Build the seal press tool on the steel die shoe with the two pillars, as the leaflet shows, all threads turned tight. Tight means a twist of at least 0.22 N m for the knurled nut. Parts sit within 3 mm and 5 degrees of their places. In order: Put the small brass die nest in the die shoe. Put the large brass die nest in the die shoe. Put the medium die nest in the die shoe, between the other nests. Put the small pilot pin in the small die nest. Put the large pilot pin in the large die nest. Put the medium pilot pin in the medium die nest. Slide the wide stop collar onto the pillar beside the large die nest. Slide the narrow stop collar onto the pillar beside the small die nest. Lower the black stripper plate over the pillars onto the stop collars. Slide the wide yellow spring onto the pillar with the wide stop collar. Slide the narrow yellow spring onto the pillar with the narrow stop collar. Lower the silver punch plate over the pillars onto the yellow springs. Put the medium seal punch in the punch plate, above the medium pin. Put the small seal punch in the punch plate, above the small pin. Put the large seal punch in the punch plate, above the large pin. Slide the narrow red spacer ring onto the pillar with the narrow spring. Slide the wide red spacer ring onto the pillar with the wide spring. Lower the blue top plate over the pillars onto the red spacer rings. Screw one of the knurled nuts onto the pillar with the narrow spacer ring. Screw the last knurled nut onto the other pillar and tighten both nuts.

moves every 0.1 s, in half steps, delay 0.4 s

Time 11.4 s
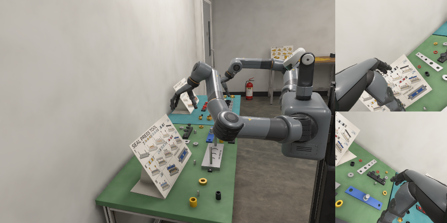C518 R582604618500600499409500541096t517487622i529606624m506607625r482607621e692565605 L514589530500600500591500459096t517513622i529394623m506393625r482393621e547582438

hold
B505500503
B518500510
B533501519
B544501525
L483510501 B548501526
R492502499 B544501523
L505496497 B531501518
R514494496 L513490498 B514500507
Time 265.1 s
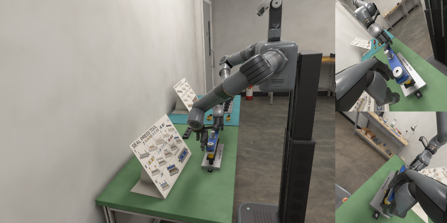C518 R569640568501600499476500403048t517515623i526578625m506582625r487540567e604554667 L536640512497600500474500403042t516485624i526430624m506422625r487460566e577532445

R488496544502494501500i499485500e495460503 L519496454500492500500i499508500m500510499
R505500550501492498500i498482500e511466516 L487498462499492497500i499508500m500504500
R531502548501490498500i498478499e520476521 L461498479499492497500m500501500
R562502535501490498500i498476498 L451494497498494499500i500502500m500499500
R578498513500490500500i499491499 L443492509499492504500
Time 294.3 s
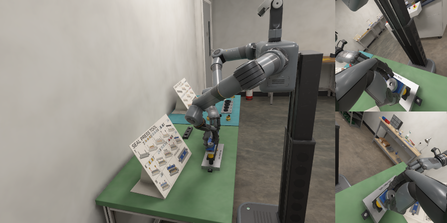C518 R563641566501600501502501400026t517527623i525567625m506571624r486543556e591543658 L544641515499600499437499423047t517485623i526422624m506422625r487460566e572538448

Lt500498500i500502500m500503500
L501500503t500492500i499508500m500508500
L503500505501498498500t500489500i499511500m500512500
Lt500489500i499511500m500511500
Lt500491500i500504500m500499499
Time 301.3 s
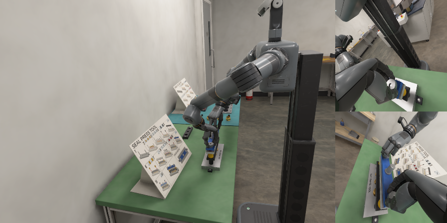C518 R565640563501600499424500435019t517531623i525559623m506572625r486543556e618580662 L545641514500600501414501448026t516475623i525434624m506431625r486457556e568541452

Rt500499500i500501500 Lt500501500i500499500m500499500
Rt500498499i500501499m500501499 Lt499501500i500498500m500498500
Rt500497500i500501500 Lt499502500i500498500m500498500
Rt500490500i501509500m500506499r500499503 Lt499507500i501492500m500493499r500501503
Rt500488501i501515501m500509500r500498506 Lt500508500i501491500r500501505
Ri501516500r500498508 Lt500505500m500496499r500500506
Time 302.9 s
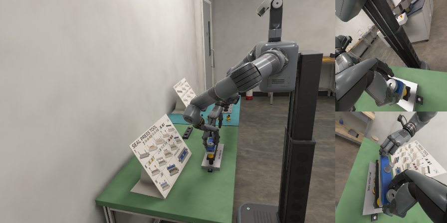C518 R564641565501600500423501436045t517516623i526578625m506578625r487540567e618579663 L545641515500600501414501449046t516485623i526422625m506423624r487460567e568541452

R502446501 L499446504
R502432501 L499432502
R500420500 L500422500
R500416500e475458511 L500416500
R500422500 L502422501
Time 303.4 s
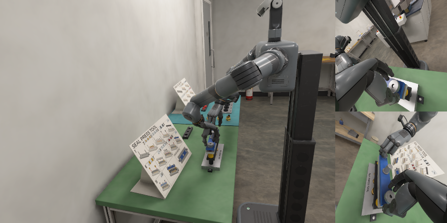C518 R564635565501600500423501436045t517516623i526578625m506578625r487540567e617577664 L544635515499600501413500451046t516485623i526422625m506423624r487460567e569537450

R501438498 L500438500
R500468500 L500470500
R497488501 L500492500
L500500500
hold
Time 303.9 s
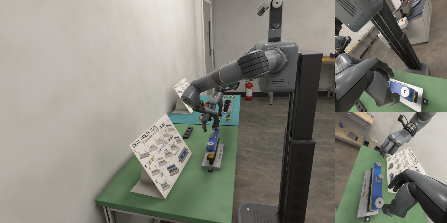C518 R564614565501600500423501436045t517516623i526578625m506578625r487540567e612567667 L544614515499600501413499450046t516485623i526422625m506423624r487460567e574528447

hold
L500500500
hold
hold
hold
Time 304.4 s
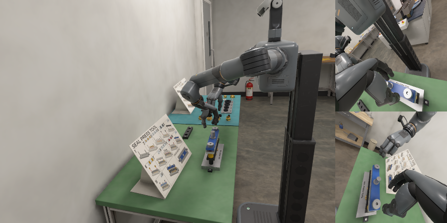C518 R564611565502600500423501436045t517516623i526578625m506578625r487540567e611567667 L544612515499600501413500450046t516485623i526422625m506423624r487460567e574527447

hold
hold
hold
hold
hold
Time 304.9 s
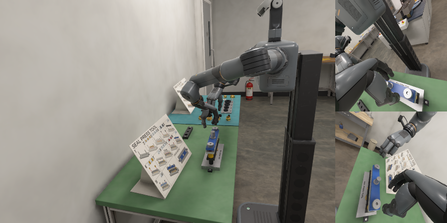C518 R564611565501600500423501436045t517516623i526578625m506578625r487540567e611567667 L544612515499600501413500450046t516485623i526422625m506423624r487460567e574527447

hold
hold
hold
hold
hold
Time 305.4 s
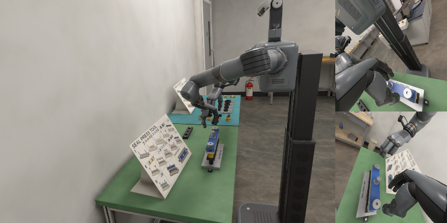C518 R564611565501600500423501436045t517516623i526578625m506578625r487540567e611567667 L544612515499600501413500450046t516485623i526422625m506423624r487460567e574527447

done
